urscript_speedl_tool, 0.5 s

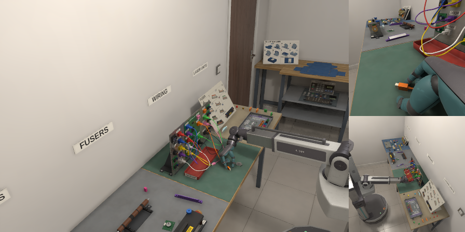R 277 1098 1333, 19 76 -62, -96 1 -28, 11, tips 15 26 122, 15 69 123, 6 37 87, -8 32 78, -18 32 70. Base. Camera 1964, -3 47 88, 100 6 0

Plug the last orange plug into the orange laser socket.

speedl(in_tool([-0.006, -0.001, 0.007, 0.00, 0.00, 0.00]), a=5)
rq_move(255)
set_thumb([0.003, 0.024, -0.007])
set_index([0.003, -0.020, -0.004])
set_middle([0.001, -0.003, -0.006])
set_ring([0.000, -0.001, -0.006])
set_little([0.001, -0.003, -0.006])
set_base([0.000, 0.000, 0.000])
